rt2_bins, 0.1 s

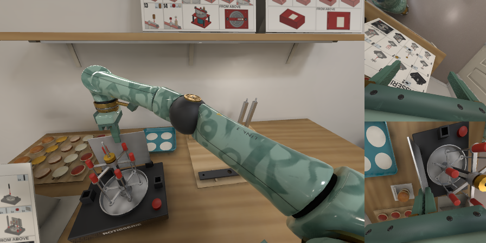R 553 40 1126, -8 4 -100, -98 20 9, 3. L 450 601 1245, 0 0 -100, -1 100 0, 110. Base. Head -25 34. Camera 132 -37 1437, 76 -35 -55, -42 -91 0

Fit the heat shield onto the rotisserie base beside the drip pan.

0 128 128 128 128 128 128 255 128 128 128 128 128 128 0 128 128 128 128 128
